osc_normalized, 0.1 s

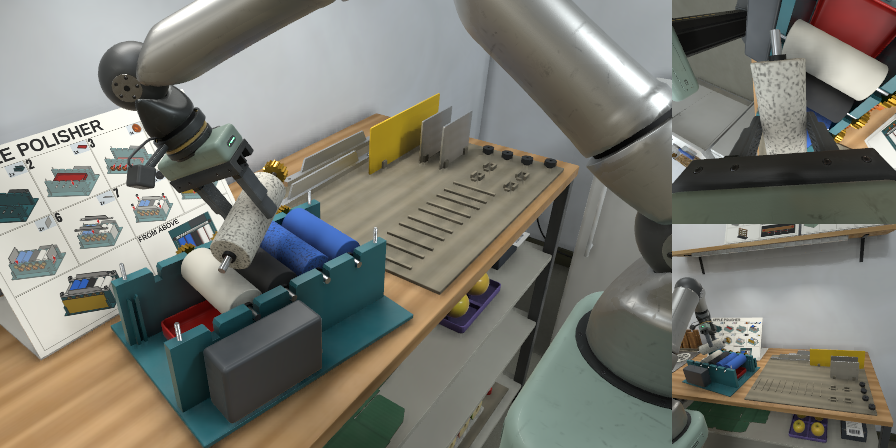R 533 130 1028, -34 -38 -86, 87 20 -44, 55. Base. Camera 36 579 1408, 52 -68 -52, -79 -61 0

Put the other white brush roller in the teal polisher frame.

[0.016, 0.040, -0.012, -0.004, 0.046, 0.111, 0.18, 0.000, 0.000, 0.000]
